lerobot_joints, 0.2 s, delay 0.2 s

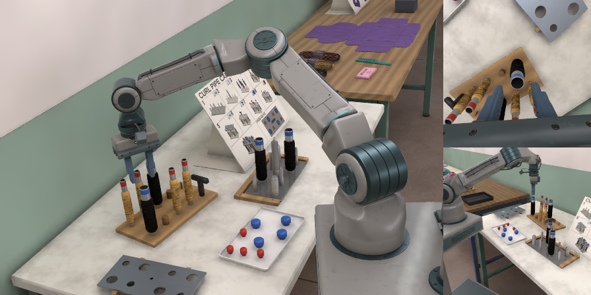R joints -121 -62 -110 83 -59 76 71, 607 -218 203, 0 0 -100, 84 55 0, 41. Torso joints 572. Base. Camera 194 993 906, 14 -88 -46, -99 -11 -10
{"j1.pos": -120.8, "j2.pos": -61.8, "j3.pos": -109.8, "j4.pos": 82.9, "j5.pos": -58.6, "j6.pos": 76.2, "j7.pos": 71.4, "grip.pos": 37, "t1.pos": 572.2, "forward.pos": 0.0, "left.pos": 0.0, "turn_left.pos": 0.0}

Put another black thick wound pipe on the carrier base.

{"j1.pos": -121.3, "j2.pos": -64.2, "j3.pos": -111.9, "j4.pos": 83.7, "j5.pos": -60.7, "j6.pos": 73.3, "j7.pos": 72.2, "grip.pos": 37, "t1.pos": 572.2, "forward.pos": 0.0, "left.pos": 0.0, "turn_left.pos": 0.0}
